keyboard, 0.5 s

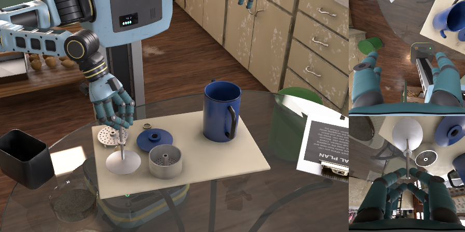R -138 652 831, 40 88 -26, 56 0 83, 4, tips 19 -8 131, 19 12 131, -19 7 130, -19 -6 130. L 270 480 1248, 0 100 0, -82 0 -57, 112, tips 19 66 131, 19 -66 131, -19 -66 131, -19 66 131. Camera 1614, 0 60 80, 100 0 0

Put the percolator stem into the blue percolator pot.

R> d72 r76 w46 x4 ring 0 -1 0
